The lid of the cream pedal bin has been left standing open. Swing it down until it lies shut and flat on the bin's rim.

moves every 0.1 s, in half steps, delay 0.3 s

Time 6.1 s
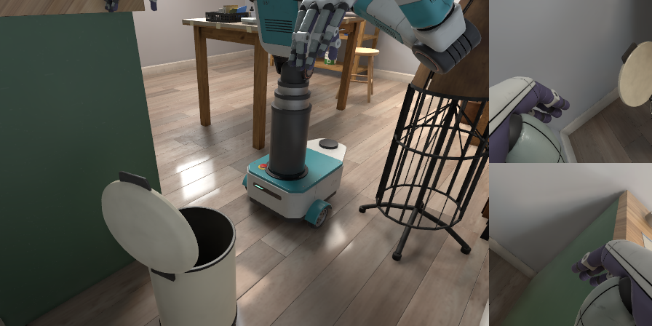C530 R427509471500600500430500429093t515490622i521603619m504605623r487605619l472601598e409489559 L531525383500600500570500571093t515510622i521397619m504395623r487394619l472398598e610526424

hold
L486506500500498500500
L462518497500496500500
L436530494500492500500
L418538492500490500500e439518473
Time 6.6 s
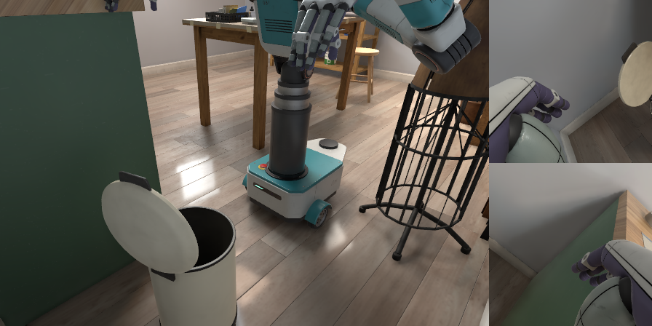C530 R427509471500600500430500429093t515490622i521603619m504605623r487605619l472601598e409489559 L529526383500600500570500572093t515510622i521397619m504395623r487394619l472398598e609525424

L410542491500490500500e420534474
L406544491500490502500
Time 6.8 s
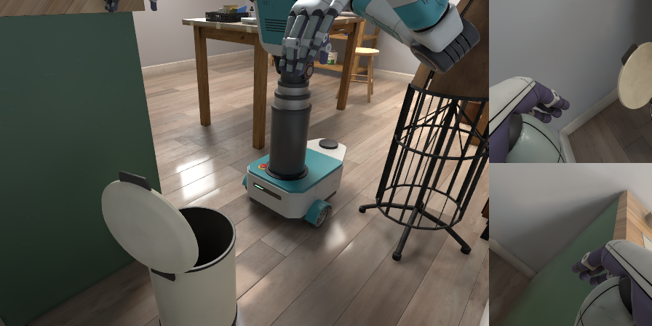C530 R427509471500600500430500429093t515490622i521603619m504605623r487605619l472601598e409489558 L525528383500600500569500573093t515510622i521397619m504395623r487394619l472398598e608525423

L408544491498488502500
L408544493498488500500
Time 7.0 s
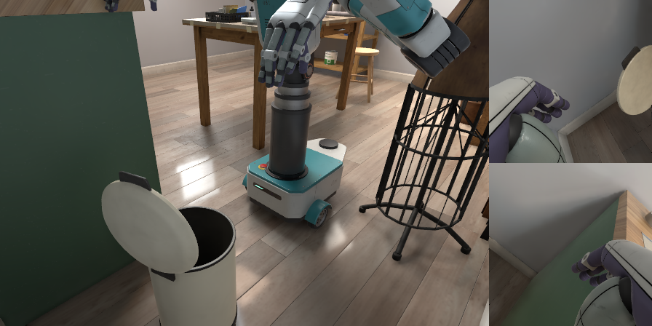C530 R427509471500600500430500429093t515490622i521603619m504605623r487605619l472601598e409489558 L513534382501600501565499576093t515510622i521397619m504395623r487394619l472398598e597528418

L408544493500490500500
L406544493500490502500
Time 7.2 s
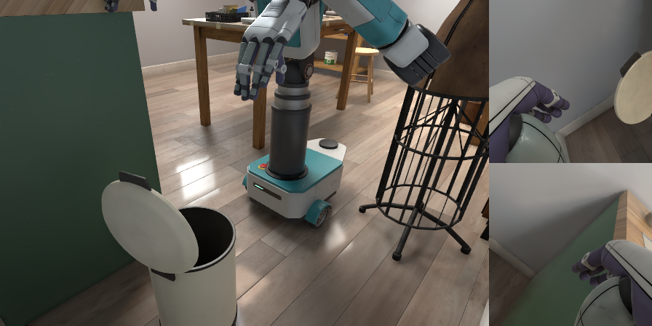C530 R427509471500600500430500429093t515490622i521603619m504605623r487605619l472601598e409489558 L505537381500600501563499578093t515510622i521397619m504395623r487394619l472398598e592530417

L408544491498488502500
L408544491498488502500
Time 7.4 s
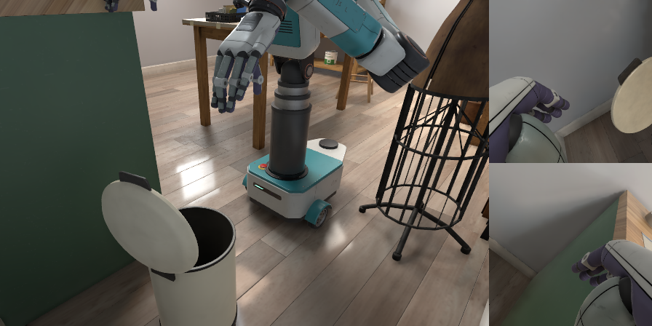C530 R427509471500600500430500429093t515490622i521603619m504605623r487605619l472601598e409489558 L493544380501600501558499581093t515510622i521397619m504395623r487394619l472398598e577536416

L408544491500490502500
L408544493500490500500
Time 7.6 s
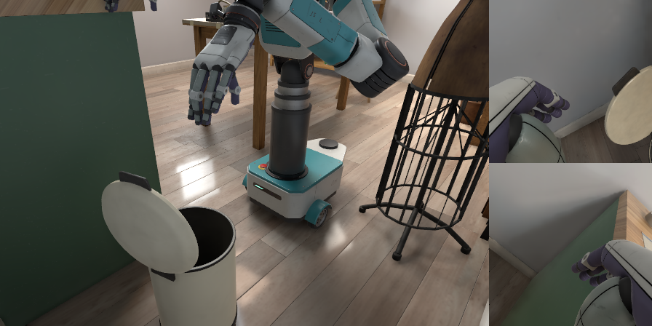C530 R427509471500600500430500429093t515490622i521603619m504605623r487605619l472601598e409489558 L482548379501600500555500584093t515510622i521397619m504395623r487394619l472398598e567538417

L410544493500488500500
L412542491498490502500
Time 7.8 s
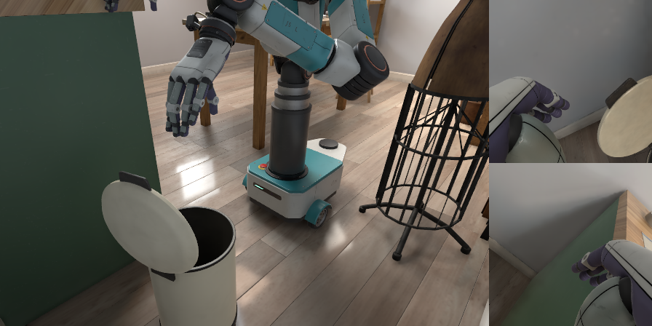C530 R427509471500600500430500429093t515490622i521603619m504605623r487605619l472601598e409489558 L472553378500600500551500586093t515510622i521397619m504395623r487394619l472398598e558540418

L429534491498492502500
L450524496500494502500
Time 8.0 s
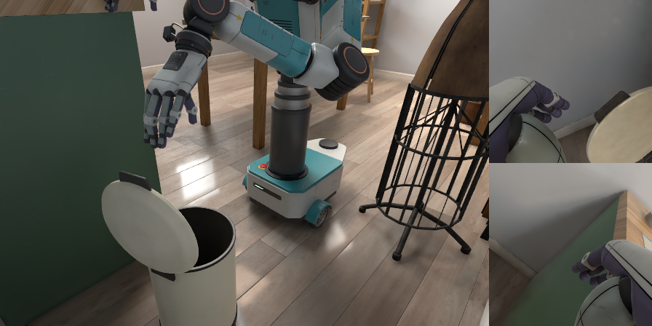C530 R427509471500600500430500429093t515490622i521603619m504605623r487605619l472601598e409489558 L462558377501600501548499588093t515510622i521397619m504395623r487394619l472398598e548540420

R502498502 L472516499500496502500
L490506499
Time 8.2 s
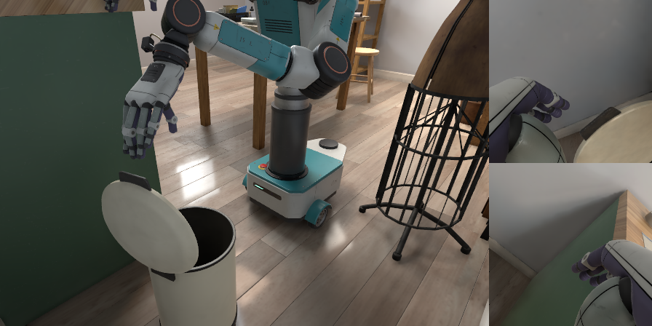C530 R427509471500600500430500429093t515490622i521603619m504605623r487605619l472601598e409489558 L455561376501600500546500589093t515510622i521397619m504395623r487394619l472398598e544540421

hold
hold
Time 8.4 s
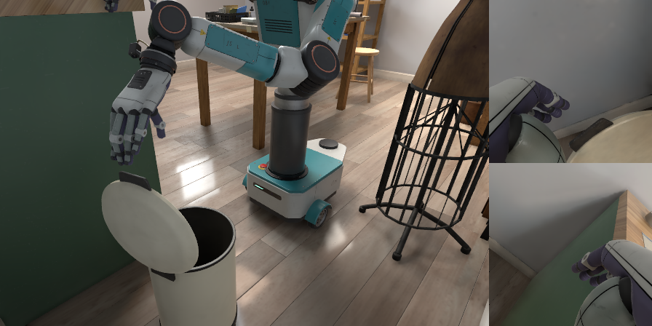C530 R427509471500600500430500429093t515490622i521603619m504605623r487605619l472601598e409489558 L450564376500600500544500590093t515510622i521397619m504395623r487394619l472398598e538539422

L498504498
L487522488
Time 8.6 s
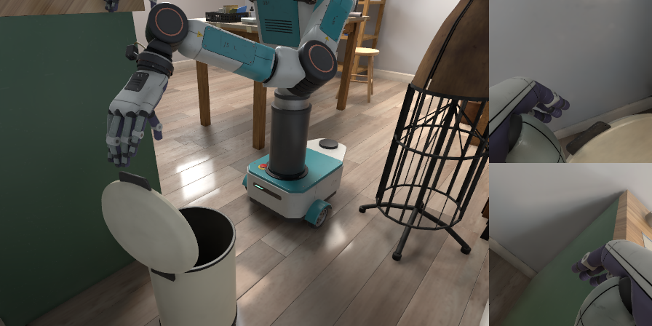C530 R427509471500600500430500429093t515490622i521603619m504605623r487605619l472601598e409489559 L450564376500600500543500590093t515510622i521397619m504395623r487394619l472398598e536539423

L478542481
L480564485
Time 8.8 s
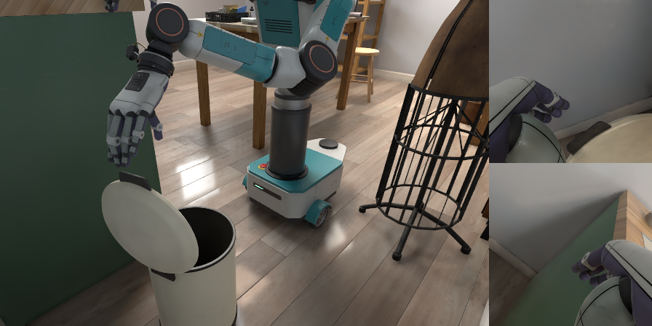C530 R427509471500600500430500429093t515490622i521603619m504605623r487605619l472601598e409489559 L450564376500600500543500590093t515510622i521397619m504395623r487394619l472398598e537539423

L488572497
L504566515
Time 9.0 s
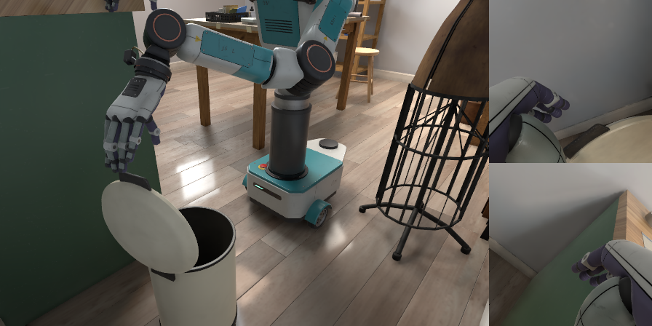C530 R427509471500600500430500429093t515490622i521603619m504605623r487605619l472601598e409489559 L447569374500600500543500590093t515510622i521397619m504395623r487394619l472398598e534539424

L516548536
L526520553e541530509
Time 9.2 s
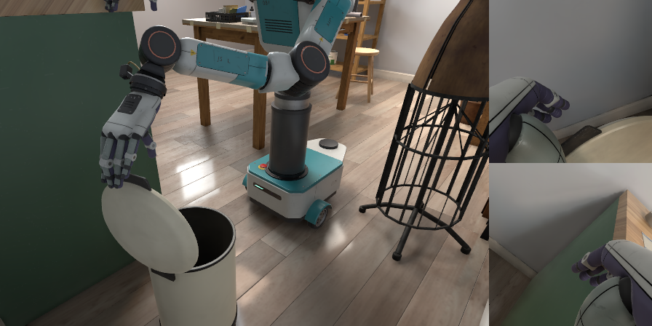C530 R427509471500600500430500429093t515490622i521603619m504605623r487605619l472601598e409489559 L446577373500600500543500590093t515510622i521397619m504395623r487394619l472398598e533541426

L531498564e546526505
L536494571e545530509
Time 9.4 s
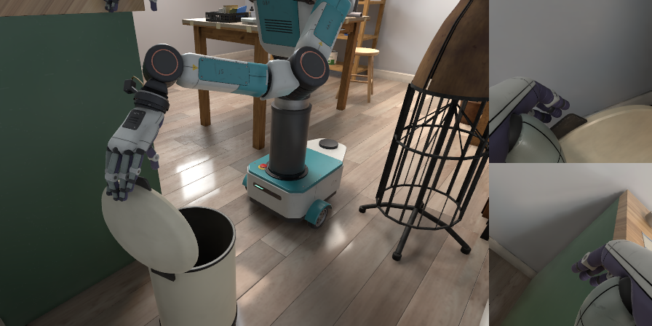C530 R427509471500600500430500429093t515490622i521603619m504605623r487605619l472601598e409489559 L447583377500600500543500590093t515510622i521397619m504395623r487394619l472398598e535545428

R500500500 L537500577e543532513
L539508581e544532517
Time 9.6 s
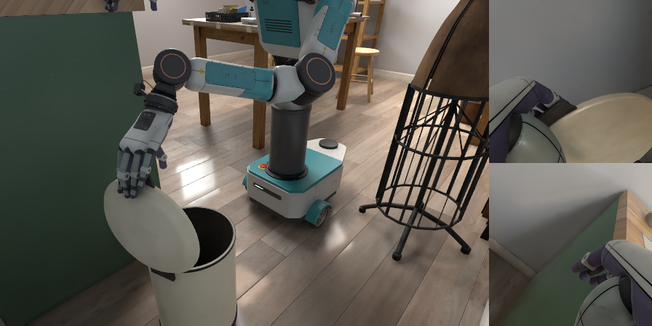C530 R427509471500600500430500429093t515490622i521603619m504605623r487605619l472601598e409489559 L450583381500600500543501590093t515510622i521396619m504395623r487394619l472398598e538546428

L540520585e544534523
L540538585m500502500e543536529
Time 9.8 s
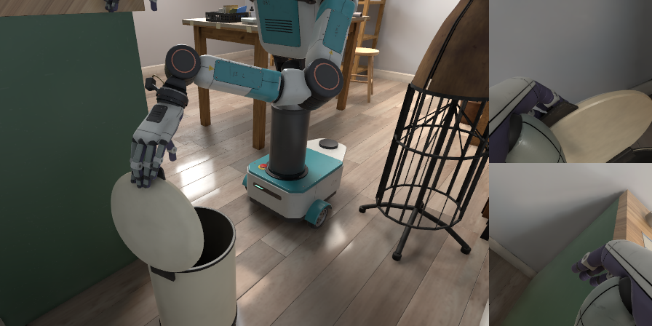C530 R427509471500600500430500429093t515490622i521603619m504605623r487605619l472601598e409489559 L454583390499600499543501590093t515510622i521396619m504394623r487394619l472398598e543550429

L539554581e542536533
L536566573
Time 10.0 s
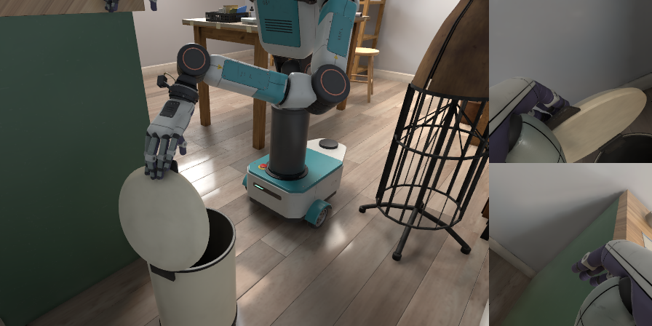C530 R427509471500600500430500429093t515490622i521603619m504605623r487605619l472601598e409489559 L458584399499600499543501590093t515510622i521396619m504394623r487394619l472398598e549553431

L532572566
L531578564
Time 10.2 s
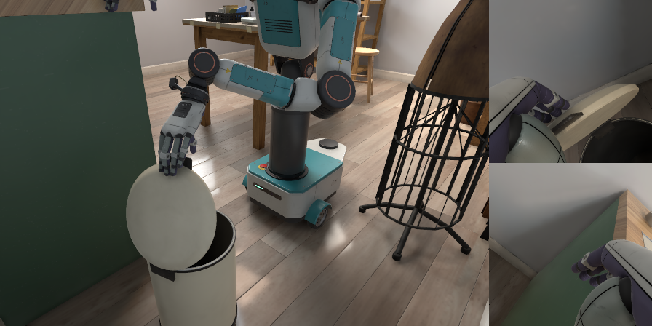C530 R427509471500600500430500429093t515490622i521603619m504605623r487605619l472601598e409489559 L462589408499600499543501590093t515510622i521396619m504395623r487394619l472398598e554557434

L529582562m500499500
L525586557e528522536
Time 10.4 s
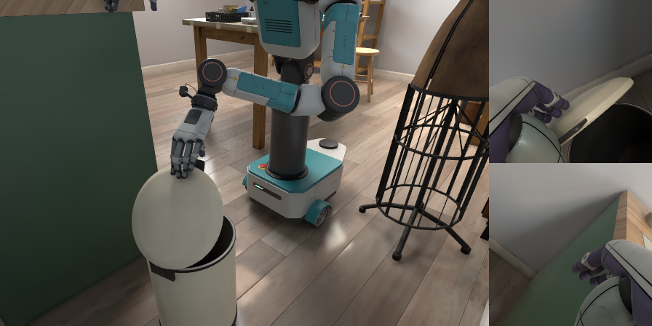C530 R427509471500600500430500429093t515490622i521603619m504605623r487605619l472601598e409489559 L466597416500600500543501590093t515510622i521396619m504396623r487394619l472398598e558561438

L522586549
L520580537
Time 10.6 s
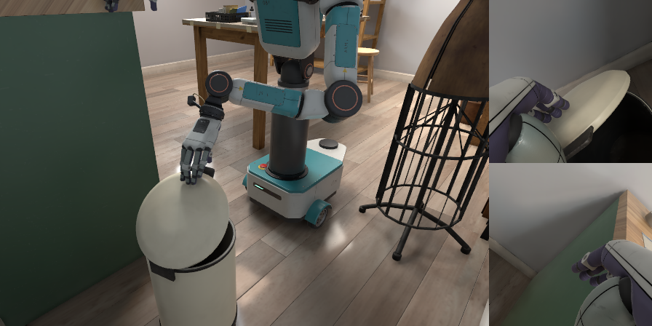C530 R427509471500600500430500429093t515490622i521603619m504605623r487605619l472601598e409489559 L470606423500600500543500590093t515510622i521396619m504396623r487394619l472398598e563565443

L513572528
L508556517
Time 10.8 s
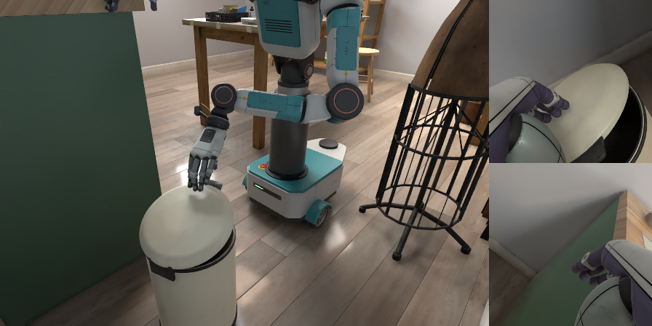C530 R427509471500600500430500429093t515490622i521603619m504605623r487605619l472601598e409489559 L472615429500600500543500590093t515510622i521396619m504395623r487394619l472398598e566567447

L505536511
L502518504
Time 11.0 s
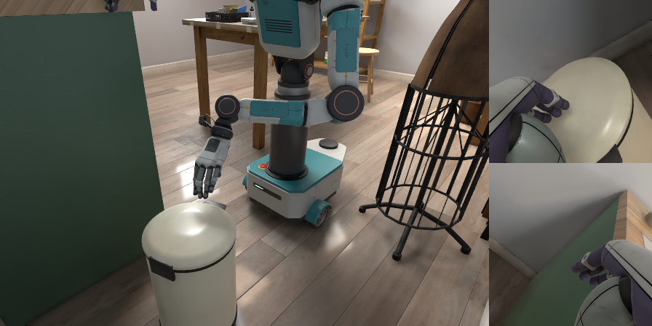C530 R427509471500600500430500429093t515490622i521603619m504605623r487605619l472601598e409489559 L474624432500600500543500590093t515510622i521396619m504395623r487394619l472398598e568569451

hold
hold
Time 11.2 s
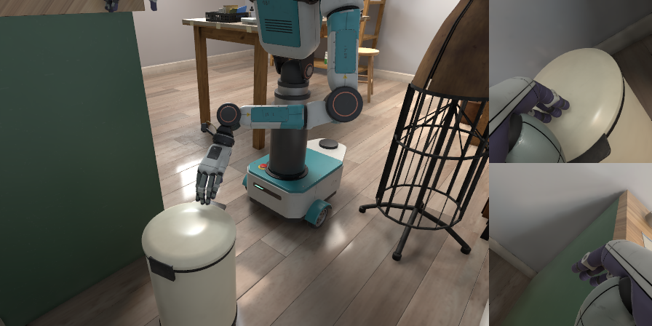C530 R427509471500600500430500429093t515490622i521603619m504605623r487605619l472601598e409489559 L475630434500600500543500590093t515510622i521396619m504395623r487394619l472398598e569571454

hold
hold
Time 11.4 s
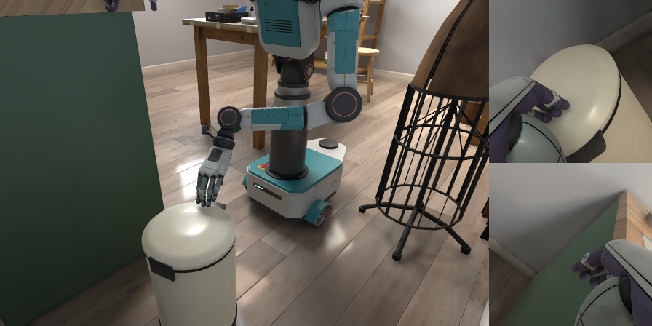C530 R427509471500600500430500429093t515490622i521603619m504605623r487605619l472601598e409489559 L475631434500600500543500590093t515510622i521396619m504395623r487394619l472398598e568571454

hold
L500496500
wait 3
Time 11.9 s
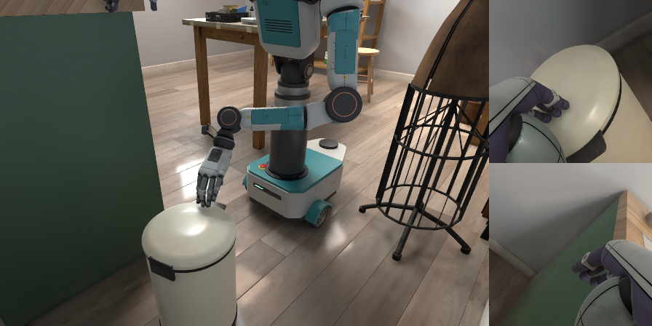C530 R427509471500600500430500429093t515490622i521603619m504605623r487605619l472601598e409489559 L475631434500600500543500590093t515510622i521396619m504395623r487394619l472398598e568571454

L502470498e504494486
L504440497e507490479
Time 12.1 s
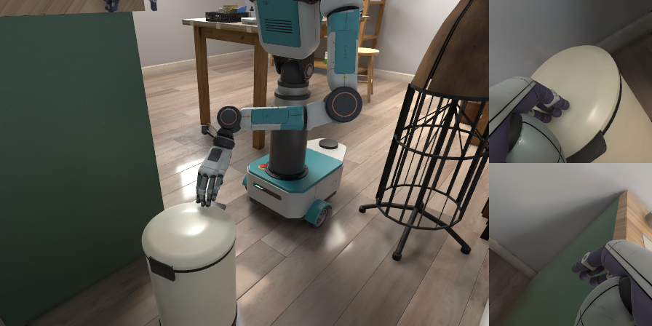C530 R427509471500600500430500429093t515490622i521603619m504605623r487605619l472601598e409489559 L475631434500600500543500590093t515510622i521396619m504395623r487394619l472398598e568571454

L507416495e509486477
L511404491e509486475
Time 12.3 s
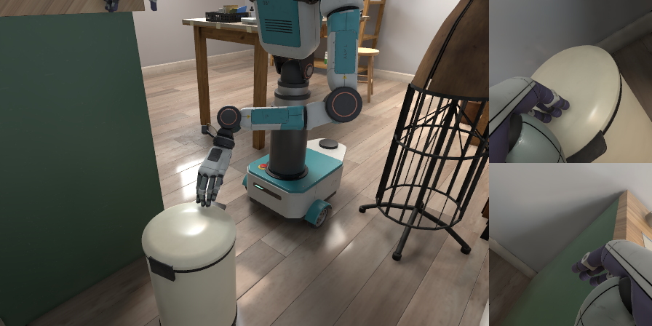C530 R427509471500600500430500429093t515490622i521603619m504605623r487605619l472601598e409489559 L475628434500600500543500590093t515510622i521396619m504395623r487394619l472398598e569571453

L514400488e508484471
L516408484e506484470
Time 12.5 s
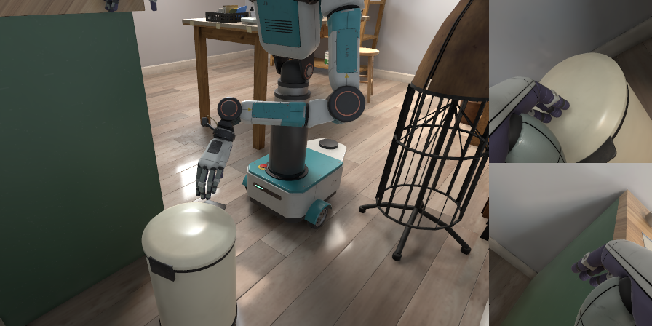C530 R427509471500600500430500429093t515490622i521603619m504605623r487605619l472601598e409489558 L475622434500600500543500590093t515510622i521396619m504395623r487394619l472398598e569570452

L514428486e503486478
L511452489e500490484
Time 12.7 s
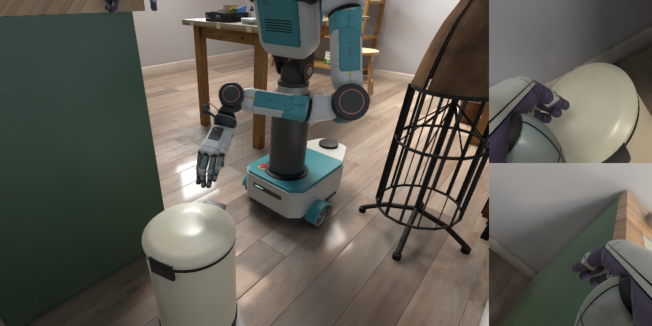C530 R427509471500600500430500429093t515490622i521603619m504605623r487605619l472601598e409489559 L477611433500600500543500590093t515510622i521396619m504395623r487394619l472398598e571568449

L504476497e499494492
hold
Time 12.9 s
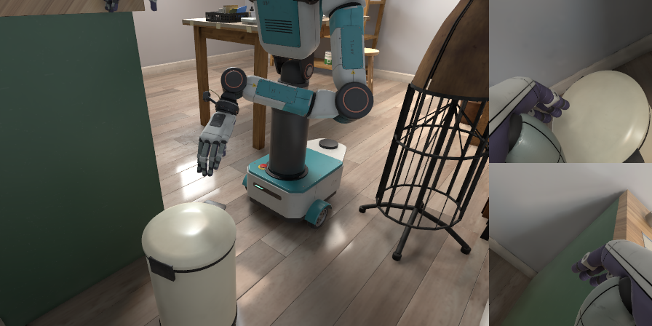C530 R427509471500600500430500429093t515490622i521603619m504605623r487605619l472601598e409489558 L478601431500600500543500590093t515510622i521396619m504395623r487394619l472398598e572567446

L500498500
hold
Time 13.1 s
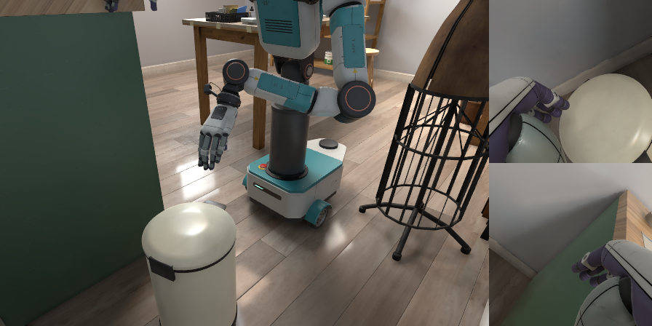C530 R427509471500600500430500429093t515490622i521603619m504605623r487605619l472601598e409489559 L479597430500600500543500590093t515510622i521396619m504395623r487394619l472398598e572565444

hold
hold
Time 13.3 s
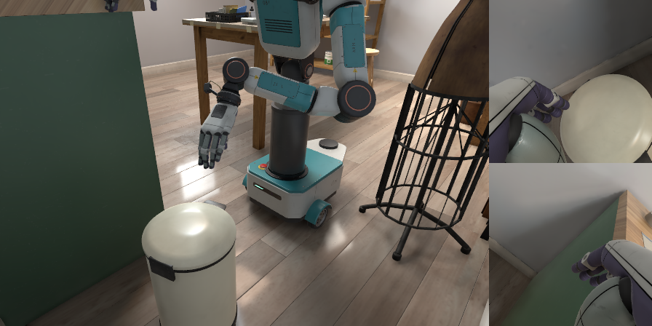C530 R427509471500600500430500429093t515490622i521603619m504605623r487605619l472601598e409489559 L479597430500600500543500590093t515510622i521396619m504395623r487394619l472398598e572565444

hold
hold
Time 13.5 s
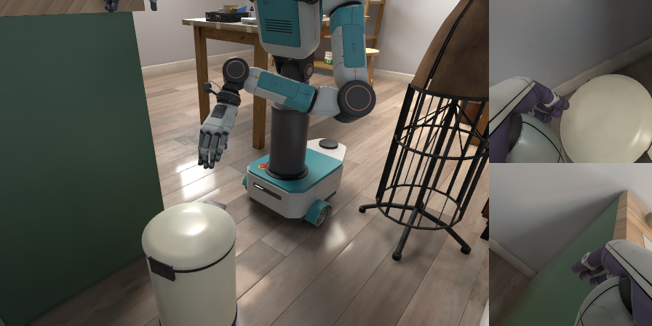C530 R427509471500600500430500429093t515490622i521603619m504605623r487605619l472601598e409489559 L479597430500600500543500590093t515510622i521396619m504395623r487394619l472398598e572565444

hold
hold
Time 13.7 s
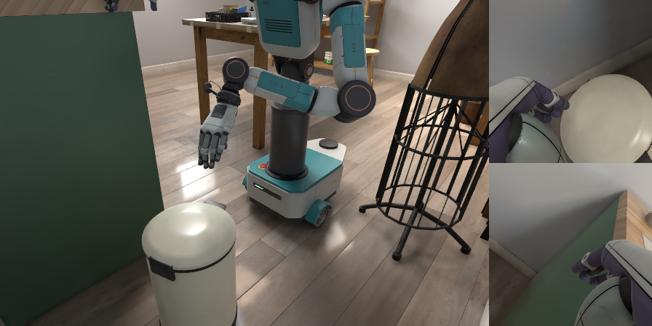C530 R427509471500600500430500429093t515490622i521603619m504605623r487605619l472601598e409489559 L479597430500600500543500590093t515510622i521396619m504395623r487394619l472398598e572565444

hold
hold
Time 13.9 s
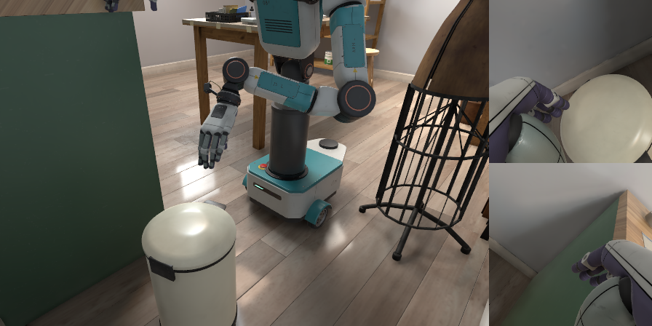C530 R427509471500600500430500429093t515490622i521603619m504605623r487605619l472601598e409489559 L479597430500600500543500590093t515510622i521396619m504395623r487394619l472398598e572565444

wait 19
L500500500
L502500500
done
